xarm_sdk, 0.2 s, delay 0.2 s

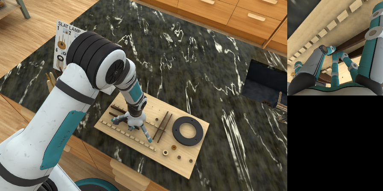R 532 55 25, -1 0 -100, 98 22 0, 6, tips 0 -10 148, 111 -36 131, 7 9 147, -7 9 147, -111 -36 130. Base. Camera 205 -214 954, 45 32 -83, 66 -75 7
arm.set_servo_cartesian([532.0, 54.5, 24.9, -179.7, -0.2, 102.7])
arm.set_gripper_position(32)
arm.move_thumb(0.0, -10.3, 147.6)
arm.move_index(111.2, -35.9, 130.7)
arm.move_middle(6.8, 8.8, 147.4)
arm.move_ring(-7.2, 9.1, 147.3)
arm.move_little(-111.4, -36.2, 130.4)
base.move(0.0, 0.0, 0.0)

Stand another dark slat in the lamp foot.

arm.set_servo_cartesian([532.4, 54.2, 28.0, -179.6, -0.6, 102.6])
arm.set_gripper_position(0)
arm.move_thumb(0.0, -7.6, 146.4)
arm.move_index(109.2, -35.9, 131.7)
arm.move_middle(4.7, 6.5, 146.2)
arm.move_ring(-6.0, 8.3, 146.5)
arm.move_little(-109.0, -36.0, 131.8)
base.move(0.0, -0.1, 0.0)
